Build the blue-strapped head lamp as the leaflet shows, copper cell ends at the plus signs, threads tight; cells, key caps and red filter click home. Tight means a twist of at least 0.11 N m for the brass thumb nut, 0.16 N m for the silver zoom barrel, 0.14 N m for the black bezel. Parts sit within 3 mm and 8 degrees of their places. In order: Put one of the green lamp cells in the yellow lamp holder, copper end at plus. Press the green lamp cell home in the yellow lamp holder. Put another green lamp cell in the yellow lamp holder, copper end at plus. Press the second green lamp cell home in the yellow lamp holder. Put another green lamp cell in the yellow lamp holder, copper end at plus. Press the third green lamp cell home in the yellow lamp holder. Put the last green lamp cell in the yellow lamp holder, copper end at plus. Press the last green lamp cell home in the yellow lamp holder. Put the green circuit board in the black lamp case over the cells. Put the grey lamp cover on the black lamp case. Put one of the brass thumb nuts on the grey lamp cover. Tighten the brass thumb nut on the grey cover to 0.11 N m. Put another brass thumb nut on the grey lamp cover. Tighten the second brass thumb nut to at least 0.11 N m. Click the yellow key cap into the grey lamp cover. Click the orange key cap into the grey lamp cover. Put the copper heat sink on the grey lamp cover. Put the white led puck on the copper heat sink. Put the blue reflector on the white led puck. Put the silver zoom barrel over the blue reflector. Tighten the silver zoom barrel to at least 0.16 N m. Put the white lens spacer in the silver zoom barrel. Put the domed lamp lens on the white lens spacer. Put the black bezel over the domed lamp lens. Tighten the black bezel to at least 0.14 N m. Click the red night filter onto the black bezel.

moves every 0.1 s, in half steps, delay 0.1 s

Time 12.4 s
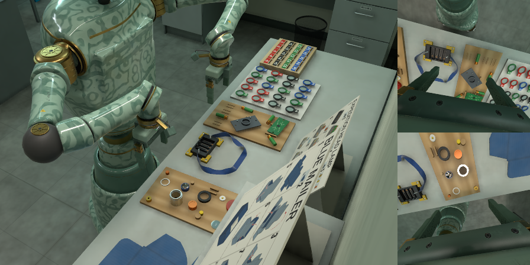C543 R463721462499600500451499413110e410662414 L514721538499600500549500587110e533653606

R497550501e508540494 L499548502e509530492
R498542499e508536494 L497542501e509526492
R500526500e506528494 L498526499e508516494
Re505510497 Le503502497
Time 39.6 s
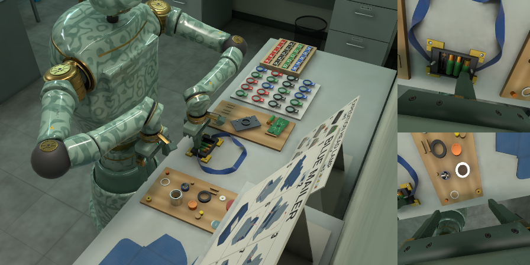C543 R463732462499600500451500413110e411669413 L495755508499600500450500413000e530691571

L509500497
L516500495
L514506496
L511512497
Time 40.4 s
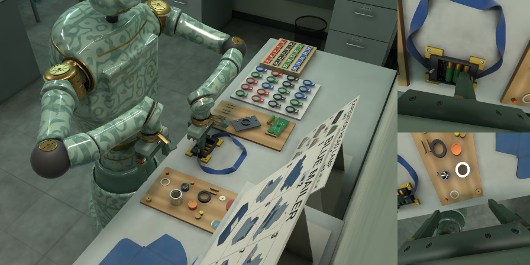C543 R463731462499600500451499413110e411669413 L498757507499600500450500413000e530693571

hold
L499490502
L505472504
L529462515
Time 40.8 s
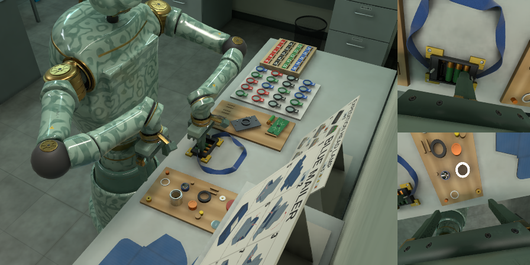C543 R463732462499600500451500413110e411669413 L499755507499600500450500413000e531691571

L555464532500502500500
L580472546500504500500
L598482556500504500500
L603488560500504500500
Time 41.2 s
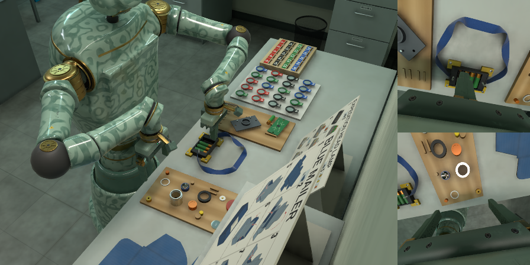C543 R463732462499600500451500413110e411669413 L515749516499600500448499414000e535687586

L605492560
L607496559501504498500
L607500559
L605500560500504500500
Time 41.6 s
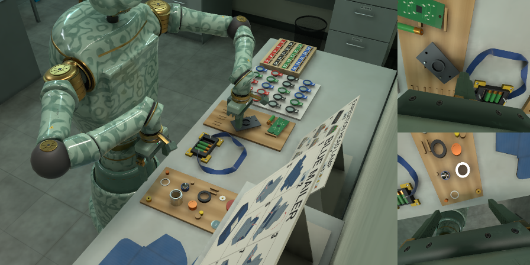C543 R463732462499600500451500413110e411669413 L539748529499600500446499416000e535686601

L605504560500504500500
L601510557
L594514553501502498500
L571518539501504498500
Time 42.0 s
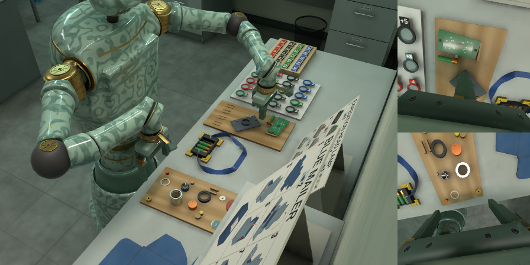C543 R463732462499600500451500413110e411669413 L561750542498600500444499417000e534687608

L545520525
L520512510
hold
L500500500
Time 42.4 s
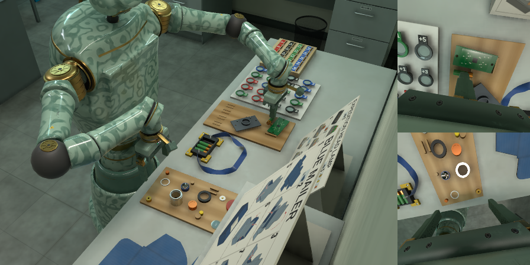C543 R463732462499600500451500413110e411669413 L567753545499600500443499418000e534689608

hold
L498500499
hold
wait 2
L500506500
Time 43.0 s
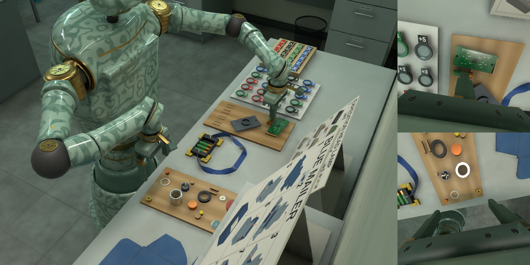C543 R463732462499600500451499413110e411669413 L567753545499600500443500418000e534689608

L500512500
L500514500
L498512499
L492506504
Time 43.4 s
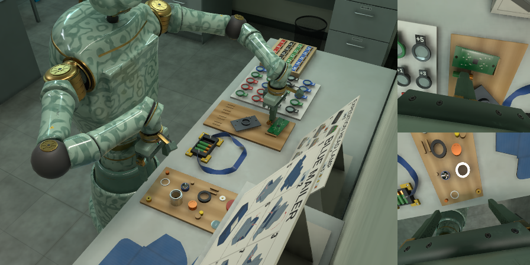C543 R463732462499600500451499413110e411669413 L567755545499600500443500418000e534690608

L489502509
L486502510
L486502510
L484502510
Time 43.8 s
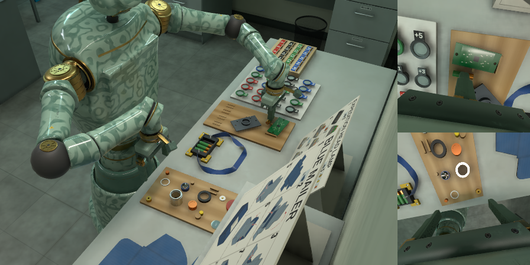C543 R463732462499600500451500413110e411669413 L565756546499600500443500418000e533690611

L484502510
L486502510
L486504510
hold
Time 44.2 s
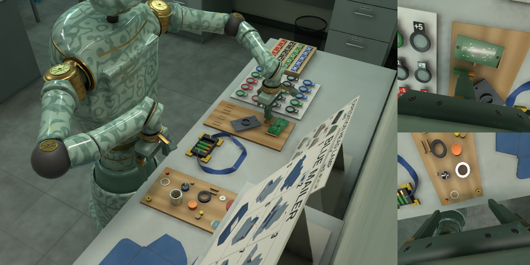C543 R463732462499600500451500413110e411669413 L562756548500600500443500418000e532690614

hold
hold
L500500500
L502490501
L503478499500500500526
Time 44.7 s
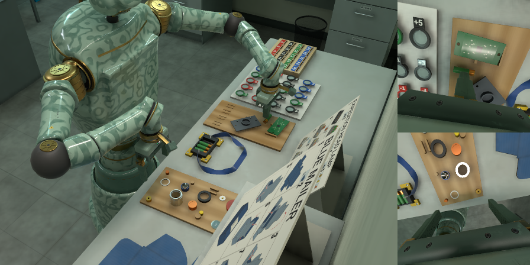C543 R463732462499600500451499413110e411669413 L562756549499600500443500418000e532690614

L503472497
L503476499
L500486500
L500494500
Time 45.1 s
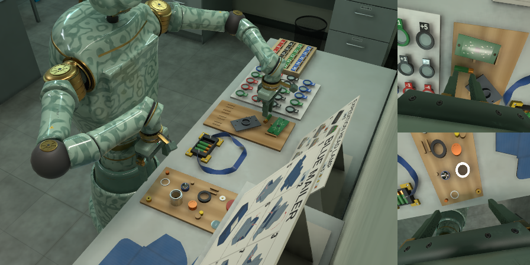C543 R463732462499600500451499413110e411669413 L562750548499600500443500418026e533688614

L500498500
hold
hold
L501500503500476500500
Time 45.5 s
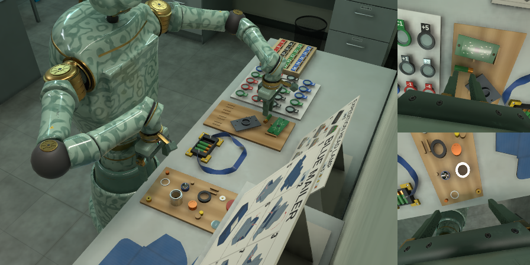C543 R463732462499600500451499413110e411669413 L562750548499600500443500418026e533688614

L503500503500448500500
L505500506500424500500
L505500506500406500500
L506500506500396500500
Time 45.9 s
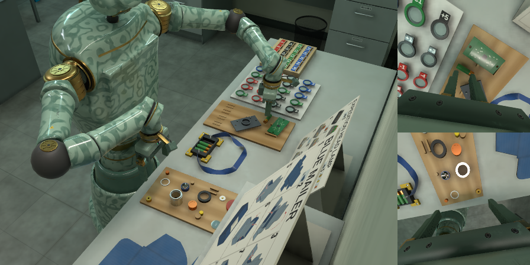C543 R463732462499600500451499413110e411669413 L563751549499600500494500400026e533686614

L506502506500394500500
L506504506500396500500
L506504506500402500500
L505506506500422500500
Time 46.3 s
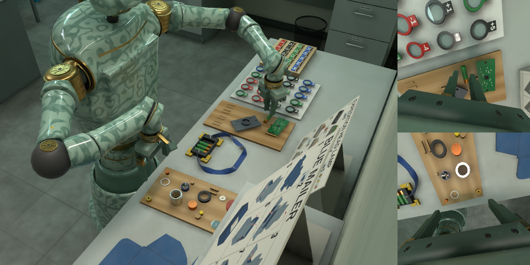C543 R463732462499600500451499413110e411669413 L565752551499600500566500425026e534684614

L503504503500448500500
L500502500502474501500
L498500499500492500500
hold
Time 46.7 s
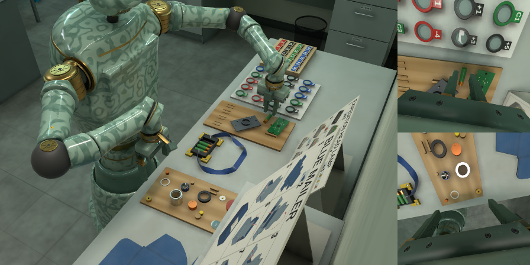C543 R463732462499600500451500413110e411669413 L565752551499600500583501444026e534684614

hold
hold
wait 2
L500512500
L500526500e502506494
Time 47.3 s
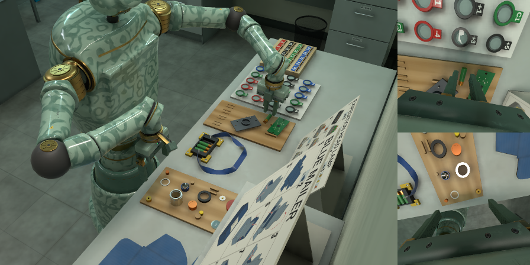C543 R463732462499600500451499413110e411669413 L565753551499600500583501444026e534685614

L499526502
L499516502
hold
L498502499
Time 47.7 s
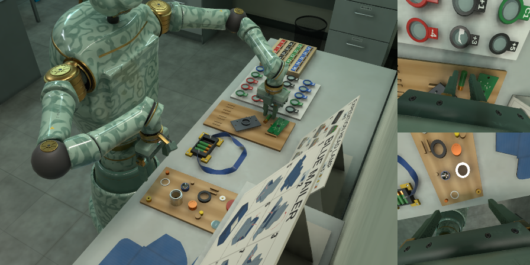C543 R463732462499600500451499413110e411669413 L565757551499600500583501444026e534686613

hold
L500500500502500501480
hold
hold
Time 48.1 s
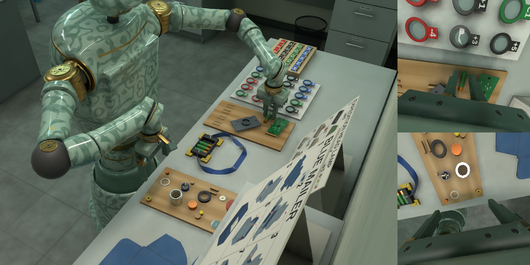C543 R463732462499600500451499413110e411669413 L566758551499600501583501444013e534686613

hold
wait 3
L498484499
L494468498498496499500
L474462490500482500500
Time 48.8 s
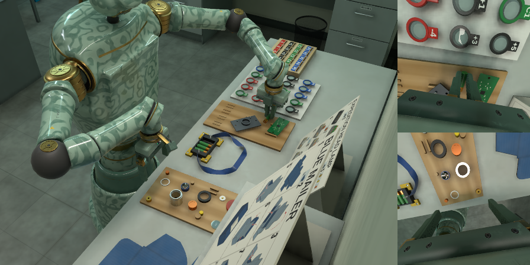C543 R463732462499600500451499413110e411669413 L565756551499600501583501444013e534684614

L450464478500464500500
L425472464500444500500
L405478455500430500500
L398484451499426502500
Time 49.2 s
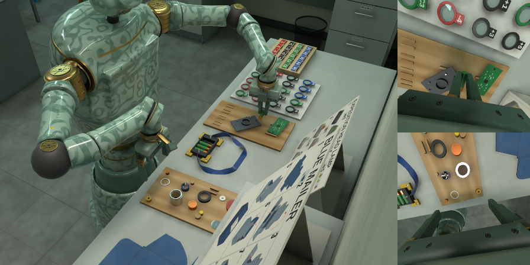C543 R463732462499600500451499413110e411669413 L553749545500600500597500474013e535680613

L398488451499426502500
L396492450499424502500
L396496450499424502500
L396500450499424502500
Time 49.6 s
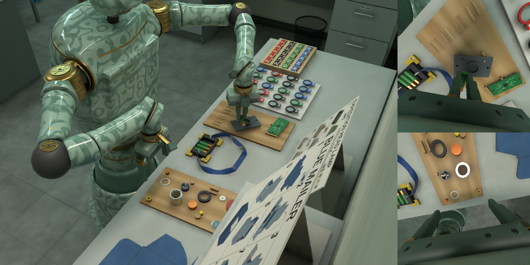C543 R463732462499600500451499413110e411669413 L530746534500600500595500531013e537676602

L396502450499426502500
L400508452499428502500
L411514457499434502500
L436520471500452500500
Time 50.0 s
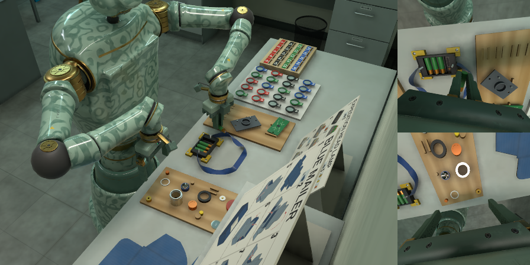C543 R463732462499600500451499413110e411669413 L509748523500600501565500576013e536673584

L463524484498474499500
L483516493497488501500
hold
L500498500500500500500
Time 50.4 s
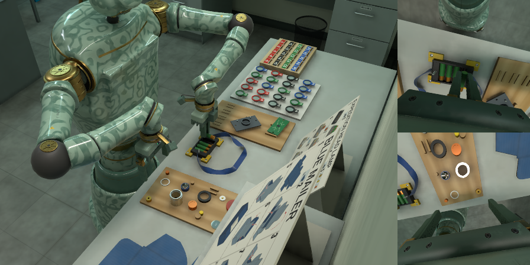C543 R463732462499600500451499413110e411669413 L501752520499600500550500587013e535674580

hold
hold
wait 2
L500512500
L500524500
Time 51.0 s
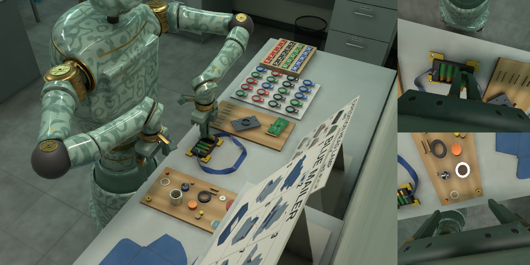C543 R463732462499600500451500413110e411669413 L502753520499600501550500587013e535675580

L500522500
L499516502
L499508502
hold
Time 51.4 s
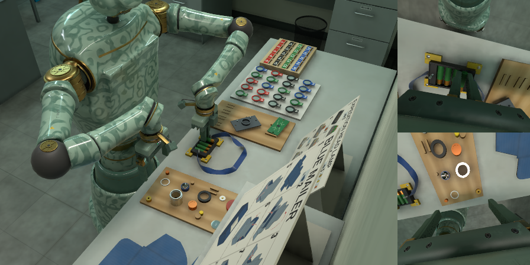C543 R463732462499600500451500413110e411669413 L502756520499600501550500587013e535678579

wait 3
L500498500500500500510
L500498500500500500507
hold
hold
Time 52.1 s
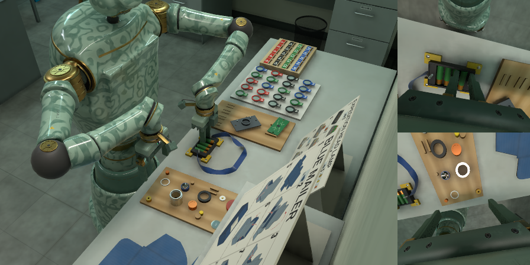C543 R463732462499600500451500413110e411669413 L502756520499600501550500587020e535678579

hold
hold
L497492501
L497486501
L500490500
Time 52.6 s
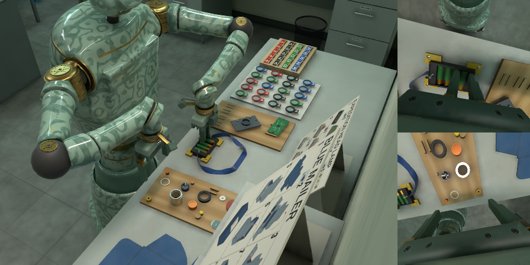C543 R463732462499600500451500413110e411669413 L501755520499600501550500587020e535677580

hold
L500498500
L500498500500498500480
hold
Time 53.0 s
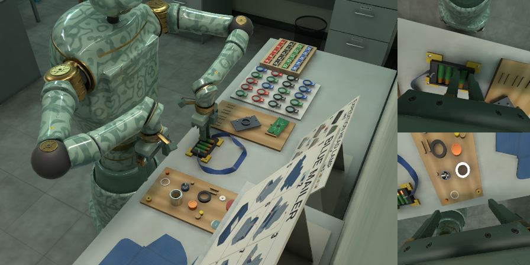C543 R463732462499600500451500413110e411669413 L502754520499600501550500587008e535676580

L499500502500500500500
hold
L500500500
L506500494
L512500489
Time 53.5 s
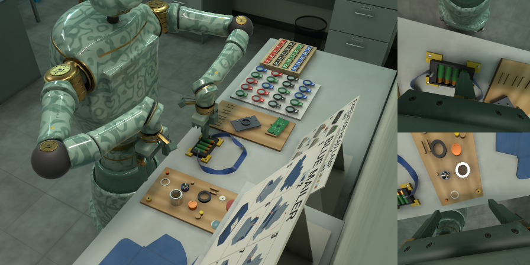C543 R463732462499600500451499413110e411669413 L502755519499600501550500587000e535676579

L512504489
L509510490
L506516495
L503518499
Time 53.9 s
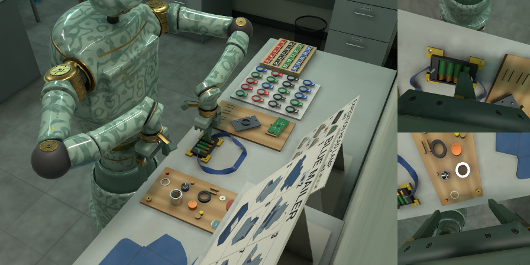C543 R463731462499600500451499413110e411669413 L504756518499600501550500587000e535678579

L502516501
hold
hold
L502484501
L506462502500504500500
